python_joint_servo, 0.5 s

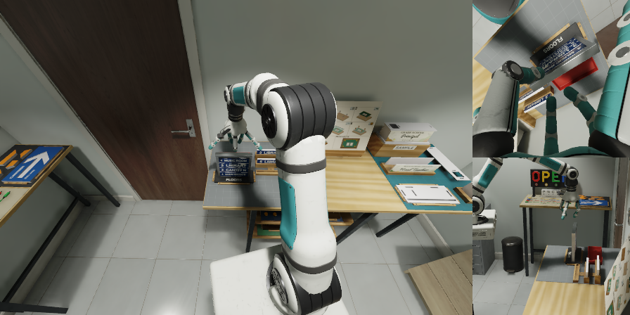R joints -3 26 92 0 63 17, 625 31 289, 0 0 -100, 97 -25 0, 42, tips 0 -29 146, 113 -37 129, 17 24 146, -17 24 146, -113 -37 129. Torso joints 827. Camera 20 169 871, 66 -15 -73, -23 -97 0
arm.servo_j([-0.051, 0.449, 1.602, 0.004, 1.094, 0.299])
arm.gripper.move(0.042)
arm.move_thumb(0.000, -0.029, 0.146)
arm.move_index(0.113, -0.037, 0.129)
arm.move_middle(0.017, 0.024, 0.146)
arm.move_ring(-0.017, 0.024, 0.146)
arm.move_little(-0.113, -0.037, 0.129)
torso.move(0.827)

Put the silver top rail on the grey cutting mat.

arm.servo_j([-0.056, 0.585, 1.539, 0.000, 1.016, 0.305])
arm.gripper.move(0.043)
